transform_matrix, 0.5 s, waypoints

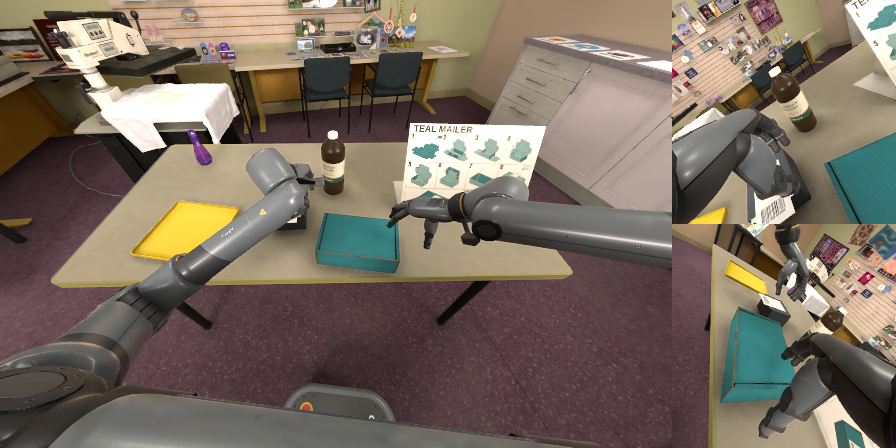R 520 -150 848, 6 12 -99, 56 82 13, 91, tips 17 -7 124, 28 100 125, 6 101 124, -17 101 121. L 606 136 882, 16 -11 -98, -99 -7 -15, 46, tips 17 -16 124, 26 -77 125, 6 -78 124, -15 -78 121. Base. Head 6 49. Camera 128 8 1309, 66 6 -75, 10 -100 0
right matrix: -0.824 0.563 0.057 0.520 0.566 0.816 0.117 -0.150 0.020 0.129 -0.991 0.848; gripper: 0.091; thumb: 0.017 -0.007 0.124; index: 0.028 0.100 0.125; middle: 0.006 0.101 0.124; ring: -0.017 0.101 0.121
left matrix: 0.056 -0.986 0.159 0.606 -0.991 -0.074 -0.110 0.136 0.121 -0.152 -0.981 0.882; gripper: 0.046; thumb: 0.017 -0.016 0.124; index: 0.026 -0.077 0.125; middle: 0.006 -0.078 0.124; ring: -0.015 -0.078 0.121
base: 0.000 0.000 0.000
head: 0.097 0.850

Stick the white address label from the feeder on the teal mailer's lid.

right matrix: -0.993 0.110 -0.051 0.532 0.110 0.994 0.006 -0.186 0.052 0.001 -0.999 0.847; index: 0.028 0.101 0.124; ring: -0.018 0.101 0.121
left matrix: 0.447 -0.886 0.119 0.601 -0.892 -0.452 -0.012 0.173 0.065 -0.101 -0.993 0.890; gripper: 0.045; thumb: 0.016 -0.016 0.124; middle: 0.006 -0.077 0.124
head: 0.095 0.849
